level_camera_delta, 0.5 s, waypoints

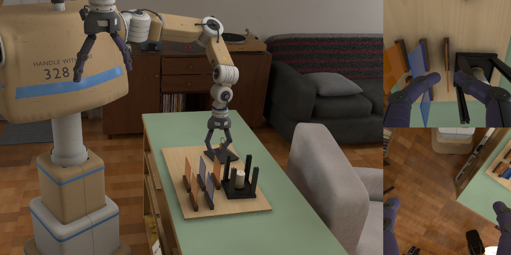R -196 332 927, -1 100 0, 72 0 69, 126, tips 0 -74 146, 0 74 147. L 150 778 1331, 2 100 -8, 97 0 23, 17, tips 0 17 146, 0 -17 147. Base. Camera 939, 3 46 89, 100 -6 0

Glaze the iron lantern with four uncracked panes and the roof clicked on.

R500500500 L500538501500500500485t500495499i500508498 B500500500
